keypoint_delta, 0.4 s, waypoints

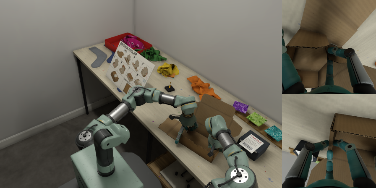R 436 915 684, 35 92 16, -42 0 91, 15, tips 0 -7 145, 11 14 149, -18 13 135. L 300 947 839, 17 98 14, -36 -7 93, 75, tips 0 4 142, 97 -54 128, -20 -7 145. Base. Camera 984, 2 63 77, 100 -3 0

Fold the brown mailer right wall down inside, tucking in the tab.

R500512501491502506502503481t500520487i493485493m511502501 L502502502488498519506502481t500524505i495503504m488492502 B500500501
